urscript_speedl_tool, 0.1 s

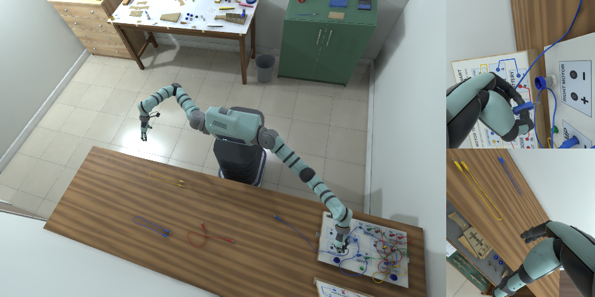R -667 1254 796, -14 99 6, -30 1 -95, 81, tips 13 -10 103, 18 89 104, 3 90 105. L 448 1322 76, 53 71 -46, 66 0 75, 2, tips 14 -27 91, 16 -45 92, 5 -38 52. Base. Camera 1446, -11 88 46, 99 13 0

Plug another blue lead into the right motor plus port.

speedl(in_tool([0.000, 0.000, 0.000, 0.00, 0.00, 0.00]), a=5) # right
rq_move(0) # right
set_thumb([0.000, 0.000, 0.000]) # right
set_index([0.000, 0.000, 0.000]) # right
set_middle([0.000, 0.000, 0.000]) # right
speedl(in_tool([0.010, 0.008, 0.026, -0.01, -0.12, 0.02]), a=5) # left
rq_move(255) # left
set_thumb([0.000, 0.000, 0.000]) # left
set_index([-0.005, -0.005, 0.010]) # left
set_middle([0.000, 0.000, 0.000]) # left
set_base([0.000, 0.000, 0.00])
